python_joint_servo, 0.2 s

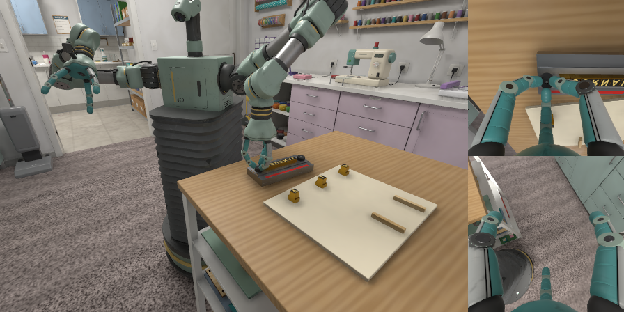R joints 87 63 -45 141 -127 110 -48, 418 -221 1025, 61 31 -73, 10 -95 -31, 142, tips 0 -82 147, 71 41 147, -71 41 147. L joints -23 131 1 134 -91 53 -159, 328 361 836, 1 0 -100, -98 21 -1, 14, tips 0 15 145, 13 -8 146, -13 -7 146. Torso joints 226. Base. Camera 945 503 1166, -85 -31 -43, -34 94 -1
right.servo_j([1.513, 1.097, -0.790, 2.455, -2.223, 1.918, -0.846])
right.gripper.move(0.142)
right.move_thumb(0.000, -0.082, 0.147)
right.move_index(0.071, 0.041, 0.147)
right.move_middle(-0.071, 0.041, 0.147)
left.servo_j([-0.404, 2.294, 0.013, 2.333, -1.580, 0.924, -2.772])
left.gripper.move(0.014)
left.move_thumb(0.000, 0.015, 0.145)
left.move_index(0.013, -0.008, 0.146)
left.move_middle(-0.013, -0.007, 0.146)
torso.move(0.226)
base.move(0.000, 0.000, 0.000)

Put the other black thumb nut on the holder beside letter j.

right.servo_j([1.510, 1.098, -0.790, 2.457, -2.225, 1.916, -0.845])
left.servo_j([-0.404, 2.297, 0.007, 2.336, -1.582, 0.918, -2.516])
left.gripper.move(0.020)
left.move_thumb(0.000, 0.019, 0.147)
left.move_index(0.016, -0.009, 0.147)
left.move_middle(-0.016, -0.009, 0.147)
torso.move(0.227)
